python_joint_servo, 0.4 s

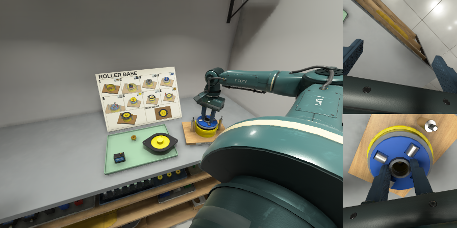R joints 55 101 -64 96 -85 81 -95, 316 -576 97, -1 0 -100, 100 2 -1, 32. L joints 104 25 -70 89 -77 115 -111, 443 98 324, 0 0 -100, 0 100 0, 110. Torso joints 349. Base. Head -48 35. Camera 89 -66 495, 55 -61 -57, -74 -67 0
right.servo_j([0.958, 1.755, -1.125, 1.676, -1.482, 1.407, -1.654])
right.gripper.move(0.032)
left.servo_j([1.812, 0.439, -1.229, 1.556, -1.336, 2.009, -1.933])
left.gripper.move(0.110)
torso.move(0.349)
base.move(0.000, 0.000, 0.000)
head.move(-0.835, 0.609)

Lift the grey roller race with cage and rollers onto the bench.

right.servo_j([1.100, 1.759, -1.092, 1.666, -1.485, 1.583, -1.664])
right.gripper.move(0.000)
left.servo_j([1.808, 0.441, -1.230, 1.562, -1.338, 2.005, -1.932])
torso.move(0.352)
